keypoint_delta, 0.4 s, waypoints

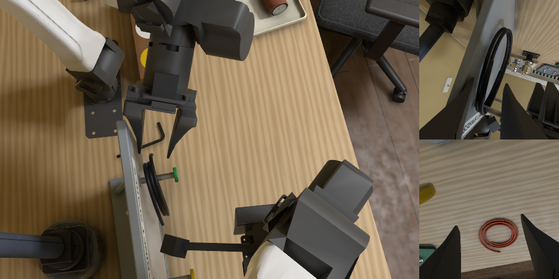R 49 649 30, -1 100 -2, -10 2 99, 75. L -72 615 182, -18 49 -85, 98 15 -12, 37. Camera 803, 1 95 30, 100 -1 0

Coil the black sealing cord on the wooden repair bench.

L509514472497493497497491498
